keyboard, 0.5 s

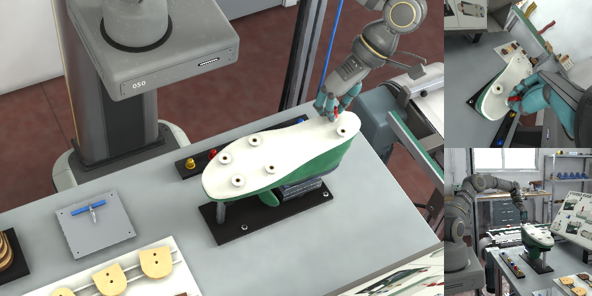R 249 1017 817, 0 100 0, -89 -1 -46, 8, tips 12 28 104, 20 47 105, 5 50 106. Base. Camera 1223, 4 81 58, 100 -5 0

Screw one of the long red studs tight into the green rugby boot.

> r1 q28 z11 thumb -1 -9 1 index 1 9 1 middle 0 10 1
